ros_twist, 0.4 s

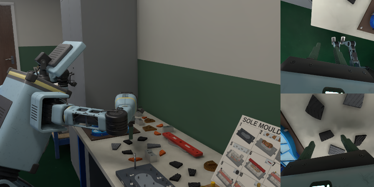R 444 -343 44, 0 -1 -100, -30 -95 1, 86. L 362 250 124, 0 0 -100, -28 -96 0, 44. Base. Camera -440 -1464 584, 64 74 -21, 75 -66 -1

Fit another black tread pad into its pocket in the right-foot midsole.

right_twist: {linear: {x: 0.000, y: 0.000, z: -0.052}, angular: {x: 0.00, y: 0.00, z: 0.00}}
right_gripper: {position: 0.068}
left_twist: {linear: {x: 0.000, y: 0.000, z: 0.000}, angular: {x: 0.00, y: 0.00, z: 0.00}}
left_gripper: {position: 0.044}
cmd_vel: {linear: {x: 0.000, y: 0.000}, angular: {z: 0.000}}
